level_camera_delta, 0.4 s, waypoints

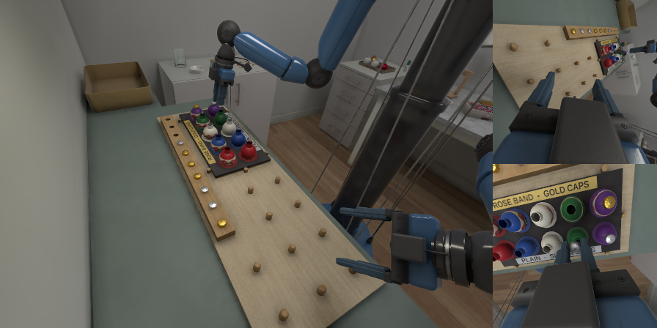R -79 385 790, -15 98 -9, -47 0 88, 23. L 202 345 209, -63 58 51, 13 -57 81, 75. Base. Camera 511, 4 66 75, 100 -7 0

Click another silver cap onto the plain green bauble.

R509506506500500500477 L500500500 B500500500
